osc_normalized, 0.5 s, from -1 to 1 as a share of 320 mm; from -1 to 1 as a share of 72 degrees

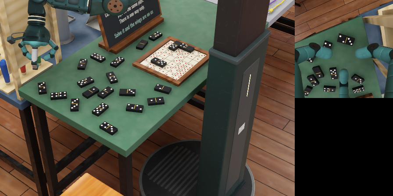R 464 413 137, 8 7 -99, 64 -77 0, 46, tips 0 -31 136, 27 16 136, -27 16 136. Base. Camera -736 1297 1168, 47 -60 -64, -79 -62 0

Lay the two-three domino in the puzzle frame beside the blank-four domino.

[0.000, 0.000, -0.135, 0.000, 0.000, 0.000, 0.37, 0.000, 0.000, 0.000, 0.000, 0.000, 0.000, 0.000, 0.000, 0.000, 0.000, 0.000, 0.000]
